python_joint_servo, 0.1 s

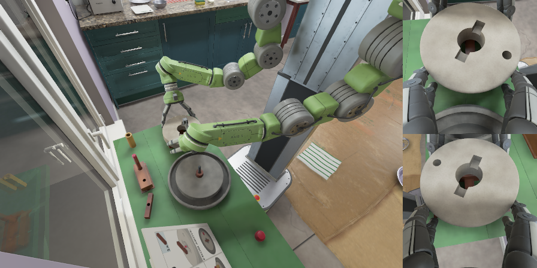R joints 40 -19 55 67 96 -148 53, 423 -311 37, 20 53 -82, 93 -36 0, 126, tips 16 -78 145, 18 80 144, -18 74 147, -18 -74 147. L joints -29 11 52 29 67 -105 41, 473 -180 35, -20 -53 -82, -94 35 0, 126, tips 17 79 144, 18 -79 144, -18 -74 147, -18 74 147. Torso joints 691. Base. Camera 749 223 672, -43 -48 -76, -76 65 1
right.servo_j([0.702, -0.325, 0.967, 1.177, 1.672, -2.586, 0.918])
right.gripper.move(0.126)
right.move_thumb(0.016, -0.078, 0.145)
right.move_index(0.018, 0.080, 0.144)
right.move_middle(-0.018, 0.074, 0.147)
right.move_ring(-0.018, -0.074, 0.147)
left.servo_j([-0.504, 0.188, 0.914, 0.506, 1.176, -1.838, 0.721])
left.gripper.move(0.126)
left.move_thumb(0.017, 0.079, 0.144)
left.move_index(0.018, -0.079, 0.144)
left.move_middle(-0.018, -0.074, 0.147)
left.move_ring(-0.018, 0.074, 0.147)
torso.move(0.691)
base.move(0.000, 0.000, 0.000)

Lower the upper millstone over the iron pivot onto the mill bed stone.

right.servo_j([0.671, -0.338, 0.960, 1.201, 1.655, -2.549, 0.922])
right.move_thumb(0.019, -0.073, 0.147)
right.move_index(0.018, 0.073, 0.147)
left.servo_j([-0.530, 0.193, 0.908, 0.506, 1.168, -1.814, 0.729])
left.move_thumb(0.019, 0.073, 0.147)
left.move_index(0.018, -0.074, 0.146)
left.move_middle(-0.018, -0.074, 0.146)
left.move_ring(-0.018, 0.074, 0.146)
